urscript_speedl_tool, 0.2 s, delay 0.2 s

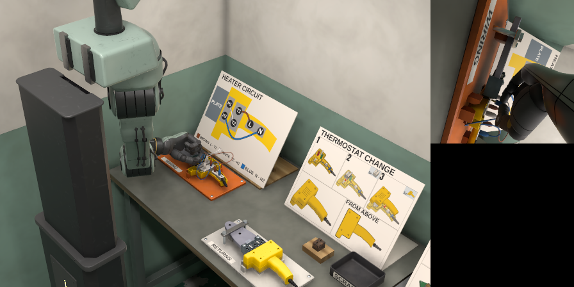R -53 1324 1915, 89 33 -32, 36 -6 93, 0, tips 20 45 128, 25 65 131, 8 54 76, -14 52 67. Camera 1396, 0 55 84, 100 1 0

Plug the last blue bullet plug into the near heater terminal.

speedl(in_tool([0.000, 0.000, 0.000, 0.00, 0.00, 0.00]), a=5)
rq_move(254)
set_thumb([-0.004, -0.010, 0.005])
set_index([-0.004, 0.008, 0.005])
set_middle([0.000, 0.000, 0.000])
set_ring([0.000, 0.000, 0.000])
